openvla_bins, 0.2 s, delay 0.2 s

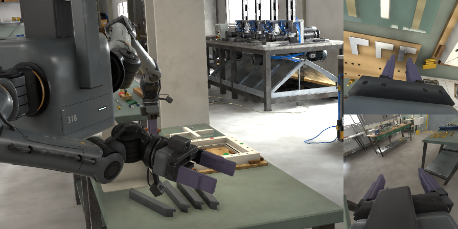R 93 118 989, 88 29 -39, -45 20 -87, 94. L -81 77 2203, 6 98 19, 25 17 -95, 31. Base. Camera 575, -6 -98 -20

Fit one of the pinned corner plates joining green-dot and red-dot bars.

128 128 128 128 128 128 255 128 138 130 128 128 128 85 128 128 128
